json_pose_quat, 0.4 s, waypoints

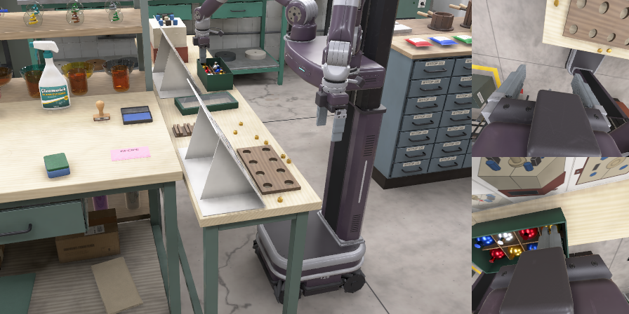R 376 -612 83, 0 -1 -100, 0 -100 1, 4. L 239 498 226, 0 0 -100, 0 -100 0, 94. Base. Camera 847 1645 841, -24 -84 -49, -96 26 2
{"right": {"position": [0.376, -0.612, 0.083], "rotation": [0.004, 1.000, 0.001, 0.000], "gripper": 0.004}, "left": {"position": [0.239, 0.498, 0.226], "rotation": [0.000, 1.000, 0.000, -0.001], "gripper": 0.094}, "base": [0.000, 0.000, 0.000]}

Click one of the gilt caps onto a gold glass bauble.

{"right": {"position": [0.376, -0.612, 0.077], "rotation": [0.003, 1.000, -0.004, -0.002], "gripper": 0.000}, "left": {"position": [0.239, 0.499, 0.226], "rotation": [0.000, 1.000, 0.000, 0.000]}, "base": [0.000, -0.001, 0.000]}
